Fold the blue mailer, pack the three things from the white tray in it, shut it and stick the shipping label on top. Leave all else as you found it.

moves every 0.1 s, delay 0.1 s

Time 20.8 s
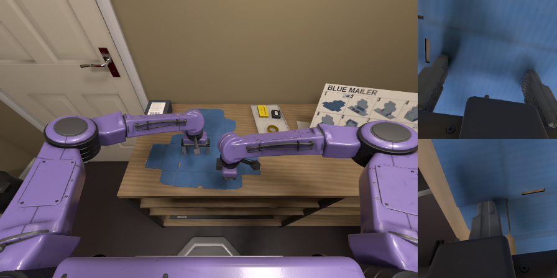C552 R520651315502600499508500600000e597570301 L489657351500600501600500498093e425573306 E500552

R472512471499507499500e471506511
R484511485499504500500e482505506
hold
hold
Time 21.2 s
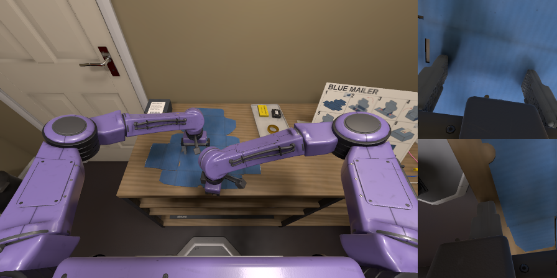C552 R509653303504600498518501598000e586569305 L489656351500600501600500498093e425572306 E500552

R500500501
hold
R500501501500501500500
R500503502 L499509500
R499505503500502500500 L499510500
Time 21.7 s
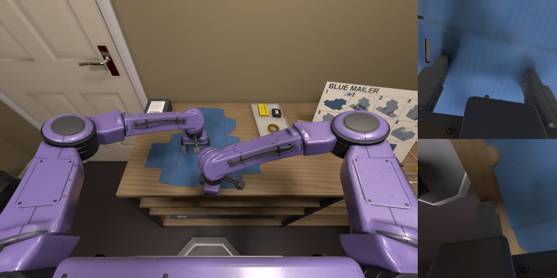C552 R508652302503600498519502598000e585568306 L489655351500600501600500498093e424571306 E500552

R499507504500502500500
R499508504500503500500
R499508504
R498507504499502500500
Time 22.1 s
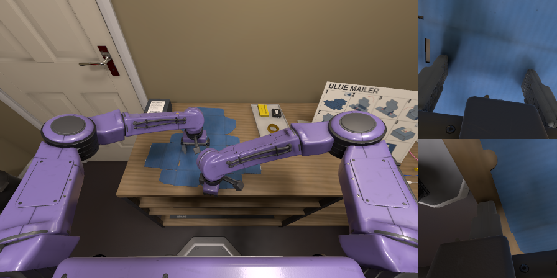C552 R508654303503600498521501598000e584569306 L489655351500600501600500498093e424571306 E500552

R499505505
R500502506500501500500
R500501507
R501501507
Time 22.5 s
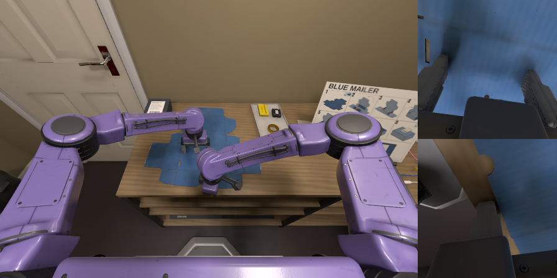C552 R507656304503600497523502597000e584570306 L489655351500600501600500498093e424572306 E500552

R500500505501500502500
R500498504503500504500
R500497504505500509500e520506494
R500497505506500513500
